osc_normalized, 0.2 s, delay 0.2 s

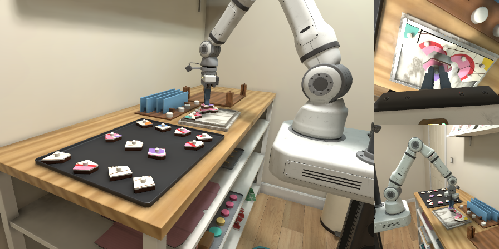R 500 -140 963, 0 1 -100, 52 -85 -1, 11. Base. Camera 107 847 1200, 42 -85 -31, -89 -45 4

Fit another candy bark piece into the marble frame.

[-0.021, -0.006, -0.051, 0.000, 0.000, 0.000, 1.00, 0.000, 0.000, 0.000]
